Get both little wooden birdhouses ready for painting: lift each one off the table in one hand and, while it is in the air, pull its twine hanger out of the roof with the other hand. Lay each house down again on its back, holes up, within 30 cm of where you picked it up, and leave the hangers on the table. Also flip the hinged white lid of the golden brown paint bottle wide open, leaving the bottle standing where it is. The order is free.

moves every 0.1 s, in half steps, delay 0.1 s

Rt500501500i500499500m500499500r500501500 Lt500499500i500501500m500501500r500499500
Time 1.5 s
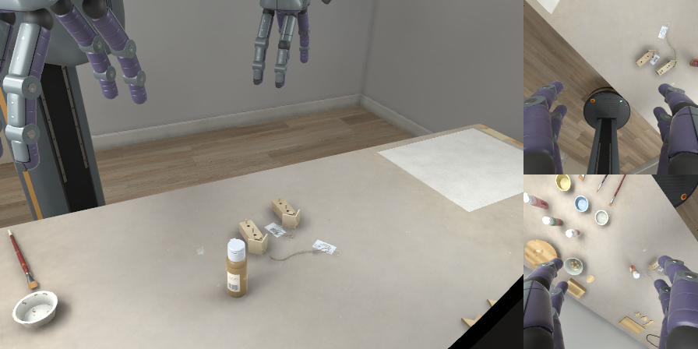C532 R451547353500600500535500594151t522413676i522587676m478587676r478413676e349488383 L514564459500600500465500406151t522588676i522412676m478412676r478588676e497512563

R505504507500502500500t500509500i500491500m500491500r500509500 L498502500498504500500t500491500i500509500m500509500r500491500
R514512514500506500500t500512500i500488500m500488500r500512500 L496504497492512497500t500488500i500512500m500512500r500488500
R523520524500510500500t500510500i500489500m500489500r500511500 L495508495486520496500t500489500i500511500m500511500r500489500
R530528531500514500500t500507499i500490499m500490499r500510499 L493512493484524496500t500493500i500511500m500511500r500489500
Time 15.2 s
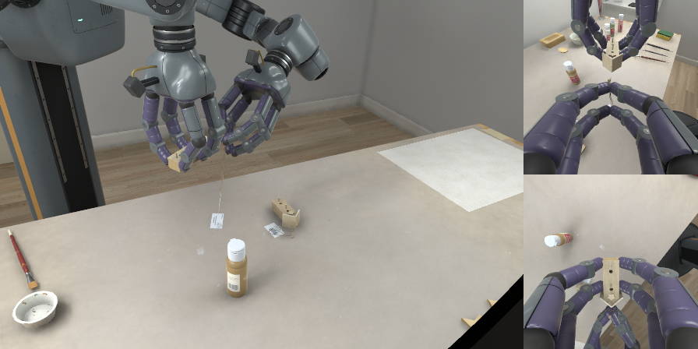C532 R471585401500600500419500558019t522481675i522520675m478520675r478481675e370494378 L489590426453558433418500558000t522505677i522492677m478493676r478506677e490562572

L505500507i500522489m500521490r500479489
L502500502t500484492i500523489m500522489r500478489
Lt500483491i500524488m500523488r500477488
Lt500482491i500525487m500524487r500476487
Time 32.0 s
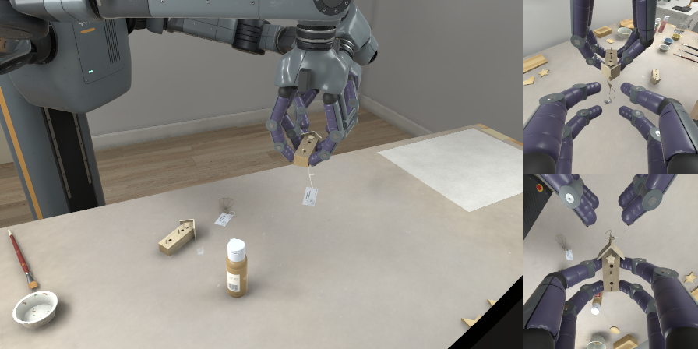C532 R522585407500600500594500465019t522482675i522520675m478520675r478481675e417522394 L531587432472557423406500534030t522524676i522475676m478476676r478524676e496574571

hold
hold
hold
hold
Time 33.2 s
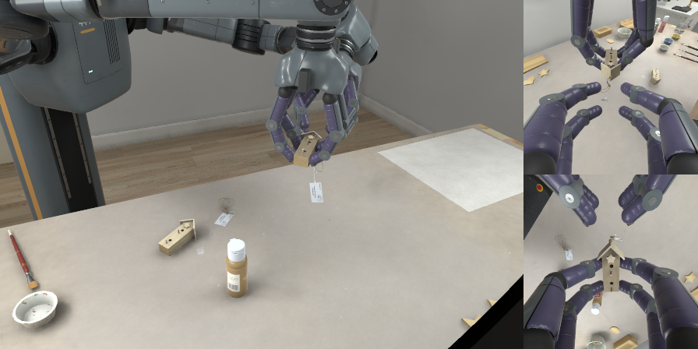C532 R522585407500600500594500465019t522482675i522520675m478520675r478481675e417522394 L531587432472557423406500534030t522524676i522475676m478476676r478524676e496574571

hold
hold
hold
hold
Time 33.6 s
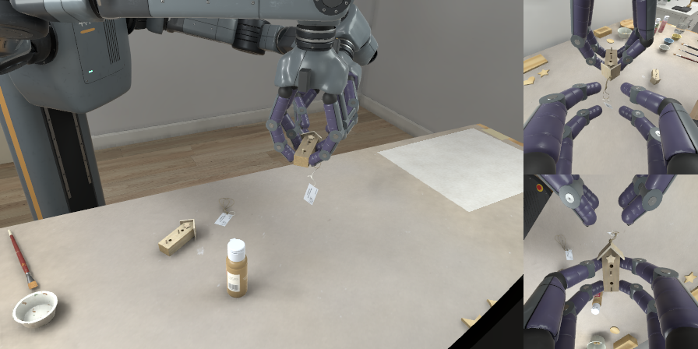C532 R522585407500600500594500465019t522482675i522520675m478520675r478481675e417522394 L531587432472557423406500534030t522524676i522475676m478476676r478524676e496575571

hold
hold
hold
hold
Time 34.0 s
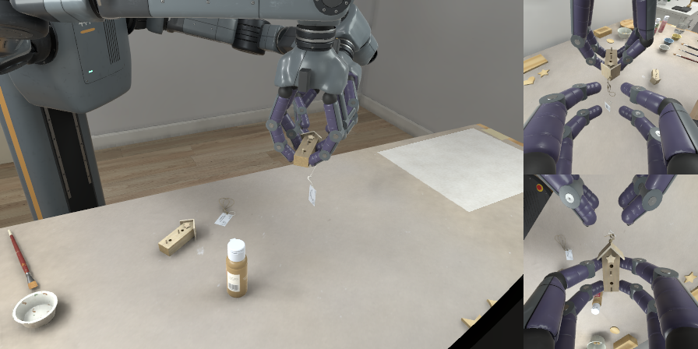C532 R522585407500600500594500465019t522482675i522520675m478520675r478481675e417522394 L531587432472557423406500534030t522524676i522475676m478476676r478524676e496574571

hold
hold
hold
Rt500529485i500457476m500458477
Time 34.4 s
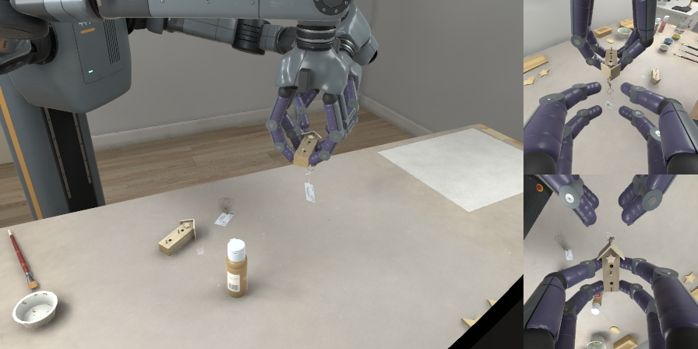C532 R522585407500600500594500465019t522482675i522520675m478520675r478481675e417522394 L531587432472557423406500534030t522524676i522475676m478476676r478524676e496575571

hold
hold
hold
hold
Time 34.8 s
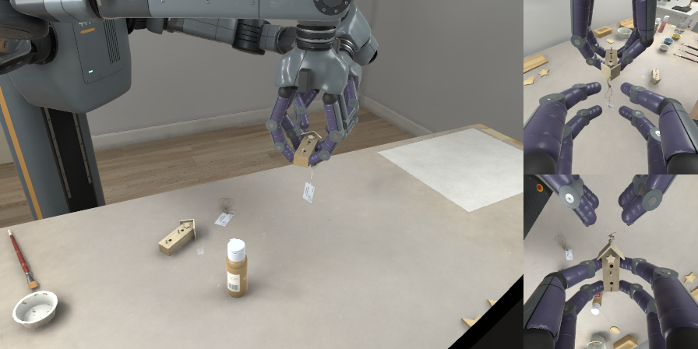C532 R522585407500600500594500465019t522482675i522520675m478520675r478481675e417522394 L531587432472557423406500534030t522524676i522475676m478476676r478524676e496574571

hold
hold
hold
hold
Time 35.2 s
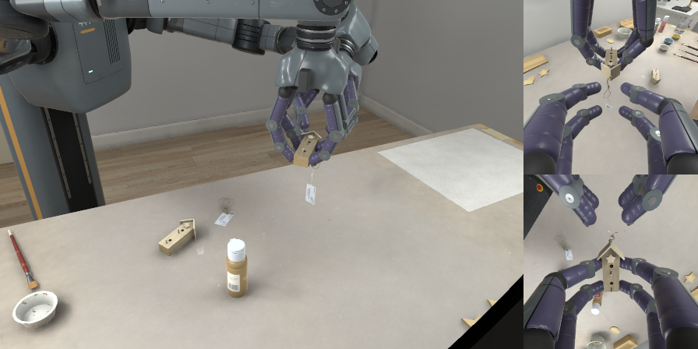C532 R522585407500600500594500465019t522482675i522520675m478520675r478481675e417522394 L531587432472557423406500534030t522524676i522475676m478476676r478524676e496574571

hold
hold
hold
hold
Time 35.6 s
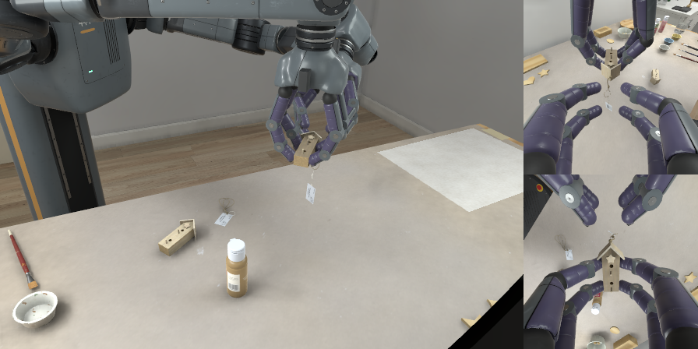C532 R522585407500600500594500465019t522482675i522520675m478520675r478481675e417522394 L531587432472557423406500534030t522524676i522475676m478476676r478524676e496574571

hold
hold
hold
hold
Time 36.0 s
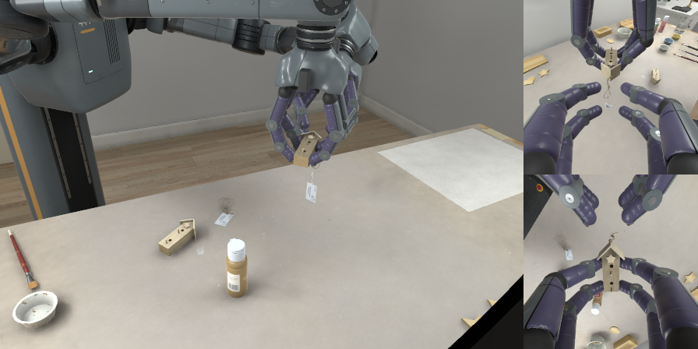C532 R522585407500600500594500465019t522482675i522520675m478520675r478481675e417522394 L531587432472557423406500534030t522524676i522475676m478476676r478524676e496574571

hold
hold
hold
hold
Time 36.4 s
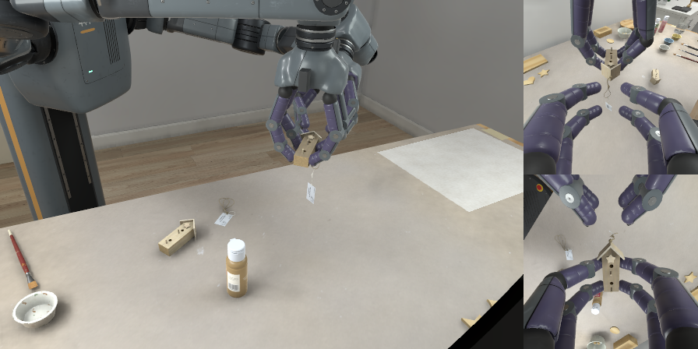C532 R522585407500600500594500465019t522482675i522520675m478520675r478481675e417522394 L531587432472557423406500534030t522524676i522475676m478476676r478524676e496575571

hold
hold
hold
hold
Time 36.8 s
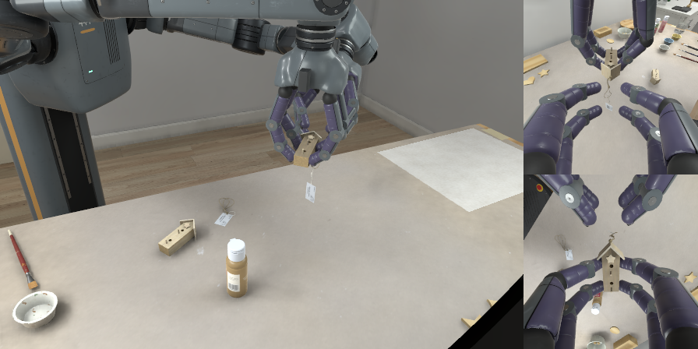C532 R522585407500600500594500465019t522482675i522520675m478520675r478481675e417522394 L531587432472557423406500534030t522524676i522475676m478476676r478524676e496574571

L496510487500500502500t500497500i500503500m500502500r500497500
L492520472t500495499i500507498m500507498r500492498
L489522468t500498500i500503500m500502500r500498500
L492518474t500495499i500506499m500506499r500493498
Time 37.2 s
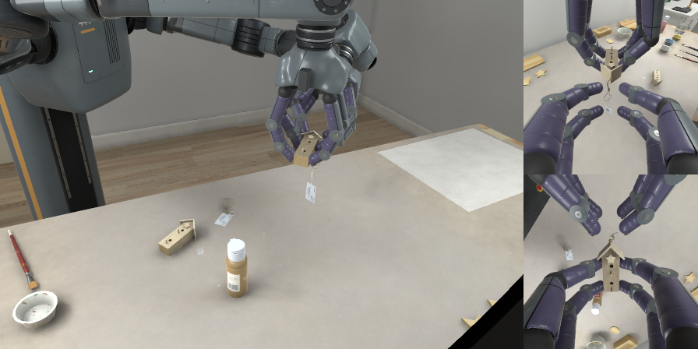C532 R522585407500600500594500465019t522482675i522520675m478520675r478481675e417522394 L530590428471557423406499534022t522521675i522479675m478480675r478520675e496575568

L494510485t500501501i500499501m500498501r500502501
hold
L500500500
Lt500495499i500503500m500503500r500496500
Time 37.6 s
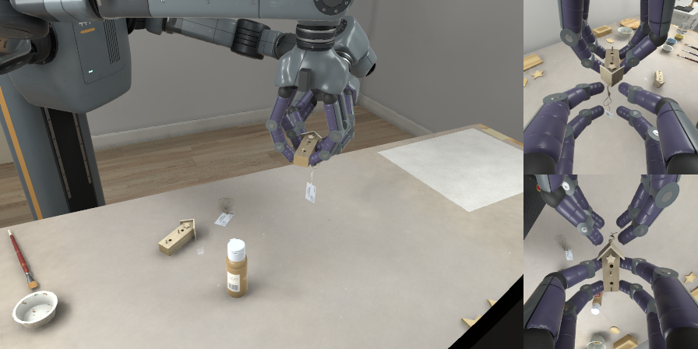C532 R522585407500600500594500465019t522482675i522520675m478520675r478481675e417522394 L529592425472557423406499534022t522521676i522479676m478479676r478520676e495576565

Lt500494500i500504500m500504500
Lt500495500i500504500m500505500r500495500
Lt500495500i500504500m500504500r500495500
Lt500495500i500504500m500504500r500495500
